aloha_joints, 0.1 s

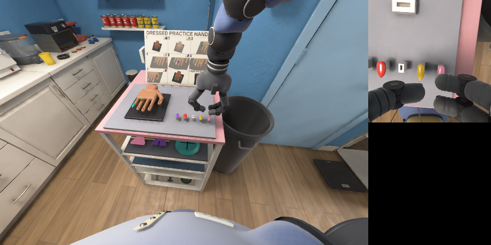R joints 141 30 -116 137 -59 27 -70, 509 -81 89, 6 3 -100, -8 -100 -4, 11, tips 0 -17 159, 15 16 160, -15 16 160. Torso joints 477. Camera 133 -2 432, 67 2 -74, 3 -100 0
[2.455, 0.532, -2.023, 2.388, -1.027, 0.473, -1.224, 0.07, 0.000, -0.017, 0.159, 0.015, 0.016, 0.160, -0.015, 0.016, 0.160, 0.477]

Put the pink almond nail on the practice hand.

[2.437, 0.535, -2.053, 2.384, -1.042, 0.493, -1.257, 0.07, 0.000, -0.018, 0.159, 0.015, 0.016, 0.161, -0.015, 0.016, 0.159, 0.478]
